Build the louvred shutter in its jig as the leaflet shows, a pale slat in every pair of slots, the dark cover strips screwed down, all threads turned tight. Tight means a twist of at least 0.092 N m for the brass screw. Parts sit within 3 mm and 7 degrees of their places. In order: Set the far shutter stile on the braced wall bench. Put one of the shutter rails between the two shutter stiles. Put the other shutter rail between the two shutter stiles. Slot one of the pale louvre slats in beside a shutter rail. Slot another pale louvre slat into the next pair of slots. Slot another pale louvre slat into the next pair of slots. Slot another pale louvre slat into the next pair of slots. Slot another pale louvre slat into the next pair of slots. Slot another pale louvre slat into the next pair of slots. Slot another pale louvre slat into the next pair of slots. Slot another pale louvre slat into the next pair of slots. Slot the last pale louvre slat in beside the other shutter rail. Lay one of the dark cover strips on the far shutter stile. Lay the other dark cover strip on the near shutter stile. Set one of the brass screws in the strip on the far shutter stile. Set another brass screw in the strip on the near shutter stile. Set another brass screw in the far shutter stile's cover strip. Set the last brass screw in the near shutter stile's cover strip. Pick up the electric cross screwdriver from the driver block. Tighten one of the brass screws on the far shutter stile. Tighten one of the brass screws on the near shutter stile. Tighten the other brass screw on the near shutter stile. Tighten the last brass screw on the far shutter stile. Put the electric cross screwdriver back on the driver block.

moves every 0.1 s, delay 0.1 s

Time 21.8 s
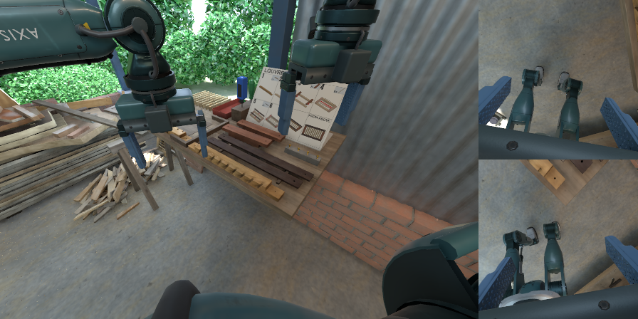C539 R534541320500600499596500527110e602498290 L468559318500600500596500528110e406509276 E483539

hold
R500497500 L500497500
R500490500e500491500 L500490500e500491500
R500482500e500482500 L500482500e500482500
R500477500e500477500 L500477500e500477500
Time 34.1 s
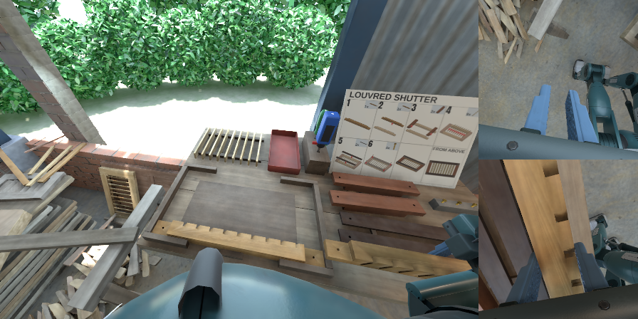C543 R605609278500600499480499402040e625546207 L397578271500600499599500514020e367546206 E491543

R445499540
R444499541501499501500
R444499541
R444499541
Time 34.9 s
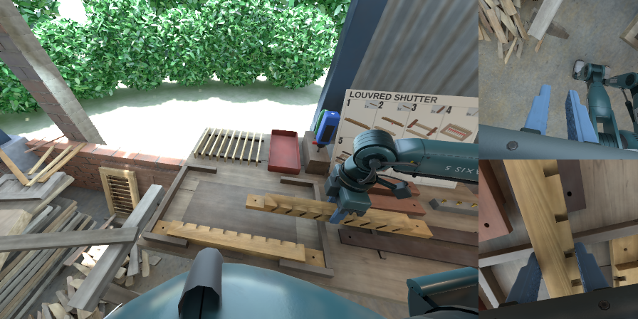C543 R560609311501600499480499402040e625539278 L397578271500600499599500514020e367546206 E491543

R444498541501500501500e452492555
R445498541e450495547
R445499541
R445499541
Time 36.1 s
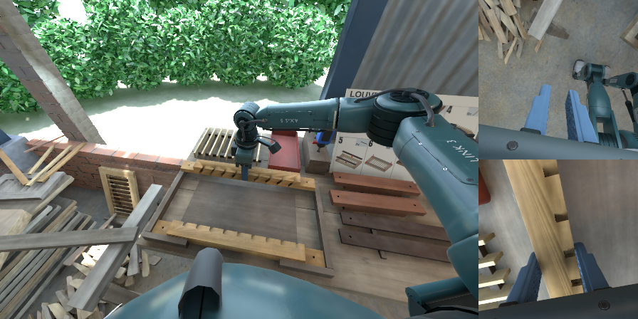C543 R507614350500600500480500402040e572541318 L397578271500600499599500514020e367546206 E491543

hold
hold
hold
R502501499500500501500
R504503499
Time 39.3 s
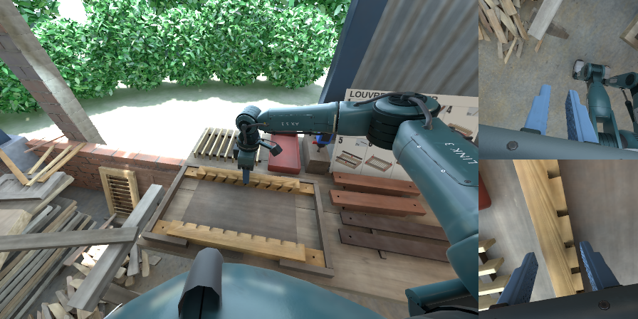C543 R509615351501600500480500402053e573542317 L397578271500600499599500514020e367546206 E491543

R545491489499499500515
R560497486
R567497484500499500500
R570498483e557494465
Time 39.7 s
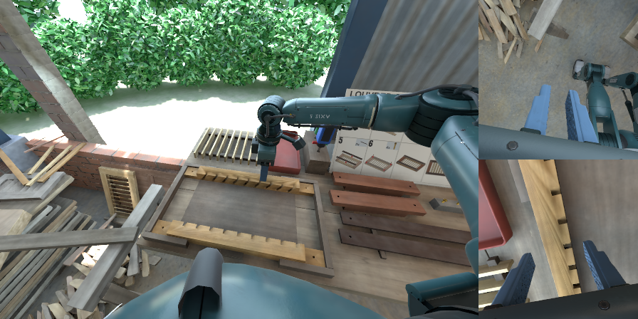C543 R526609346501600499481499402065e589538312 L397578271500600499599500514020e367546206 E491543

R569498482500499500500e553495460
R570498483
R570498482499499499500
R570498482499499499500
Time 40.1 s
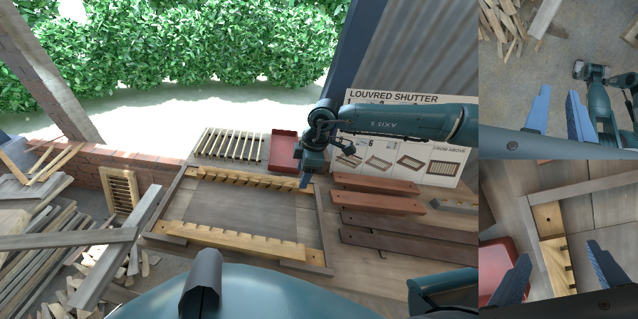C543 R554607339500600500482500402068e612537295 L397577271500600499599500514020e367546206 E491543

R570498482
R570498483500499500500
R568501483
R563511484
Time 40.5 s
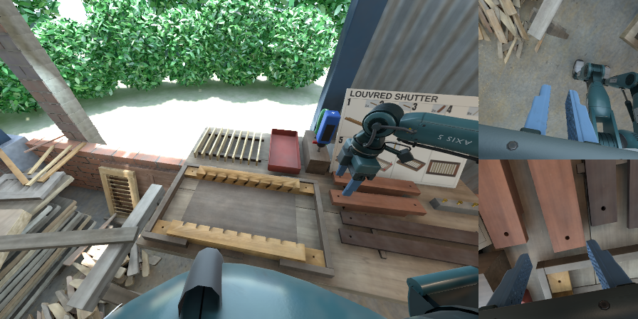C543 R583606331500600499484499401068e627539272 L397577271500600499599500514020e367546206 E491543

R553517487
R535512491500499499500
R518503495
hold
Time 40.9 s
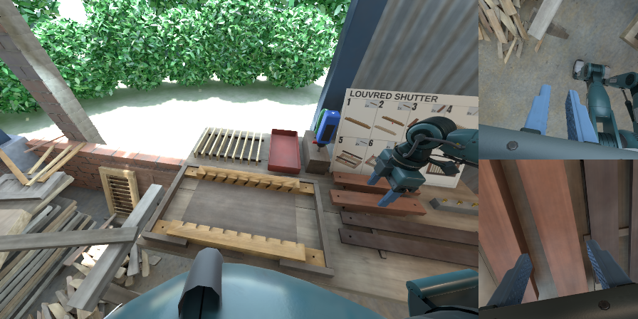C543 R604611325500600499484499401068e632542258 L396577271500600499599500514020e367546206 E491543

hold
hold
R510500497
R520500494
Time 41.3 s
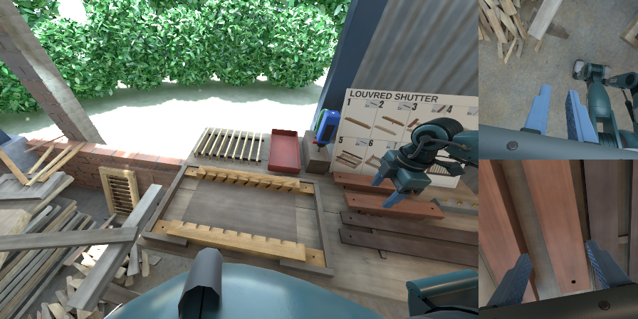C543 R606611325500600500485500401068e632542257 L397577271500600499599500514020e367546206 E491543

R526500492
R524500493
R515500496
hold
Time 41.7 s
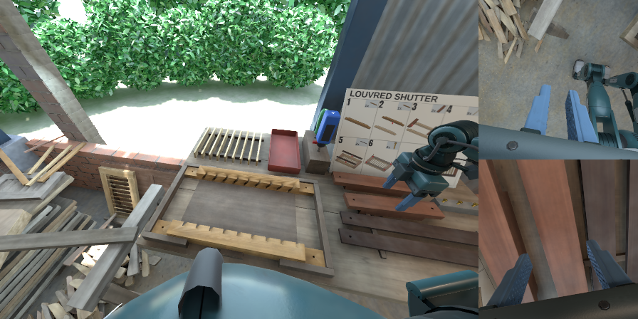C543 R615611322500600500485500401068e633542251 L397577271500600499599500514020e367546206 E491543

R500500500
hold
hold
R500508499
R501515499
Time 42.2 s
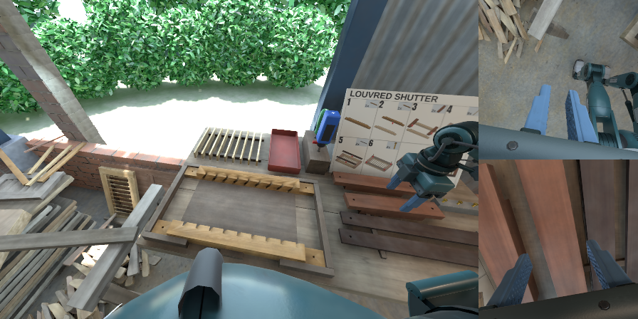C543 R616611322500600500485500401068e633542250 L397577271500600499599500514020e367546206 E491543

R501519499
R500518499500500501460
R500512499500500501460
R500505499500500500460
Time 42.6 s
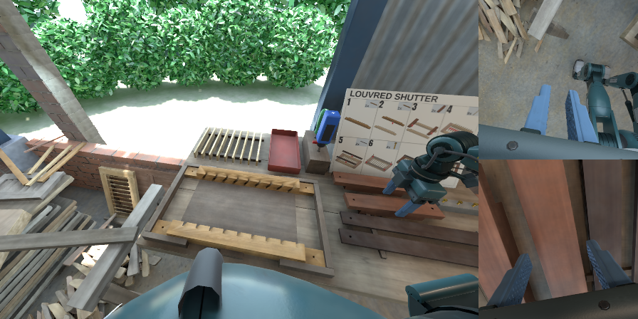C543 R617618321500600499485500401068e633543251 L397577271500600499599500514020e367546206 E491543

R500500500500500500460
R500499500500500500460
R500499500500500500490
R500498500500500500490
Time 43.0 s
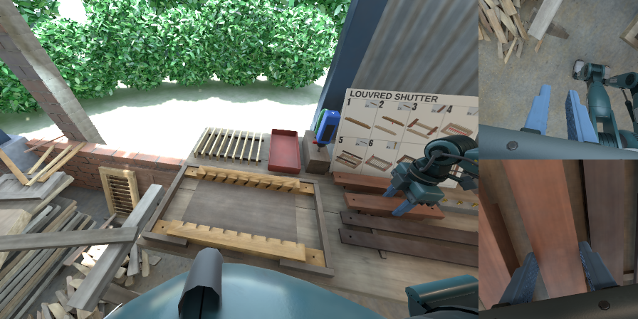C543 R617619321500600499485499401050e633542252 L397577271500600499599500514020e367546206 E491543

R500493500500500500490
R499486501
R498474500
R494465500500498500500
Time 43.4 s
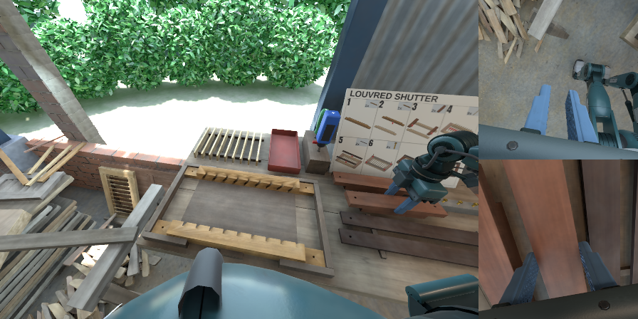C543 R616615321500600499485499401050e633542251 L397577271500600499599500514020e367546206 E491543

R480470501500494500500
R464483503500490500500
R448494504500487500500
R438498505500484500500
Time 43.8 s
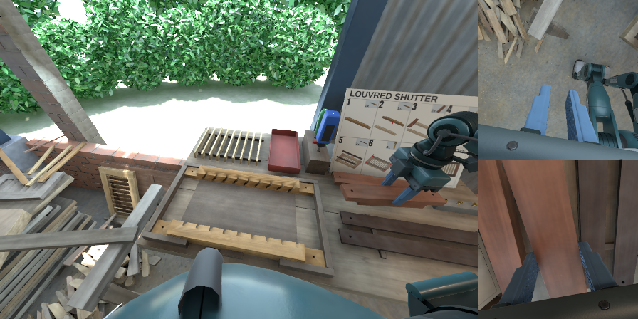C543 R606605322500600500495500400050e633542252 L397577271500600499599500514020e367546206 E491543

R432500505500482500500e490495540
R431500504500482500500e486491546 Le499497499
R431500504500482501500
R432498505500482501500
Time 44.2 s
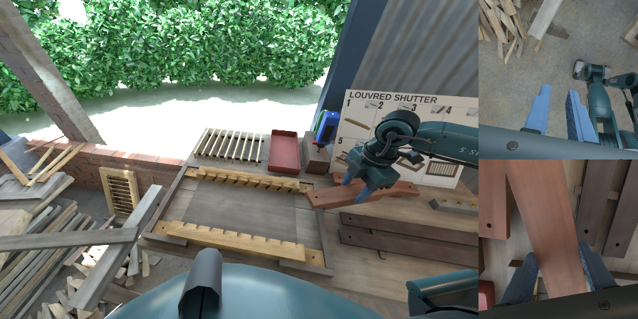C543 R578606324501600500520499402050e629540267 L397578271500600499599500514020e367546206 E491543

R431499504499482501500
R431500504500482500500
R432500505500482500500e458492551
R432499505500482501500
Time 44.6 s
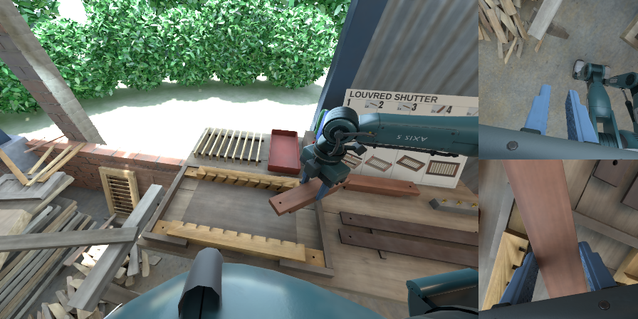C543 R547606326501600499548499412050e612537295 L397578271500600499599500514020e367546206 E491543

R432498505500482501500
R431499503500482501500
R432499504500482501500
R432499504500482501500
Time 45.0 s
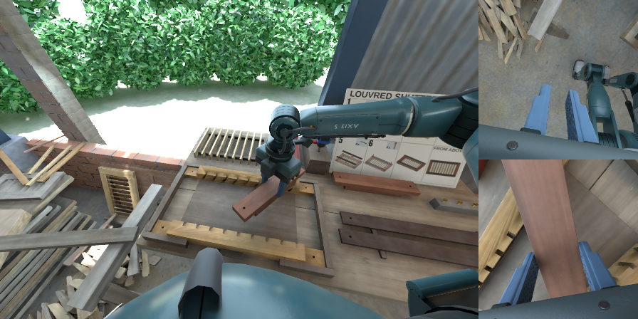C543 R522605328501600499566499425050e595536308 L397577271500600499599500514020e367545206 E491543

R433499504500482501500e436501522
R432499504501482501500e435499516
R432499505501482501500
R432500505500482500500
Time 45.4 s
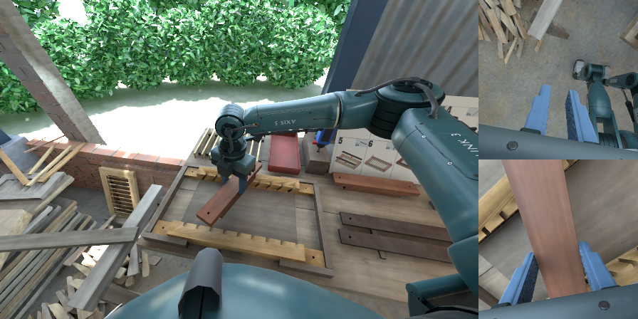C543 R494606330501600499583499445050e569537318 L397578271500600499599500514020e367545206 E491543

R432499505500482500500
R434500505500483501500
R438506505501484501500
R447512504501486501500
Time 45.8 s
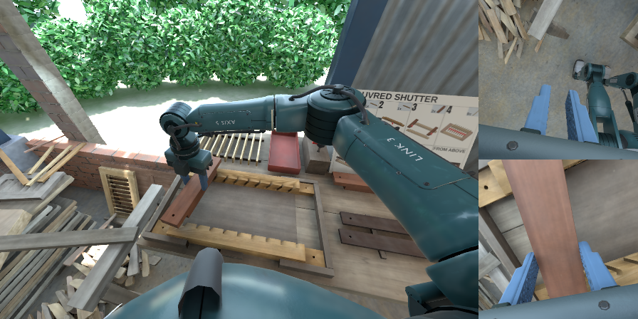C543 R466606332501600498595499468050e541540318 L397578271500600499599500514020e367546206 E491543

R464510504501490501500
R481504504500494501500
R494500503
hold
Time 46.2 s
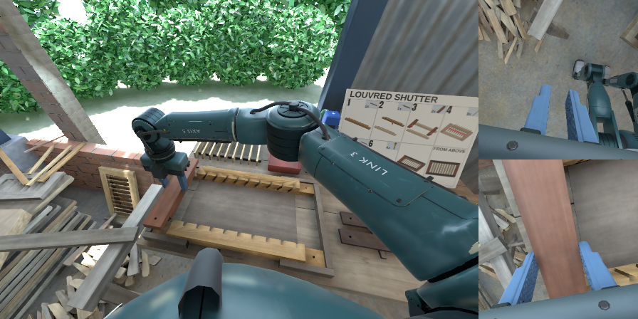C543 R452610333500600499598500480050e523544312 L397578271500600499599500514020e367546206 E491543

hold
hold
hold
R501501501499500500500
R501504502497500500500
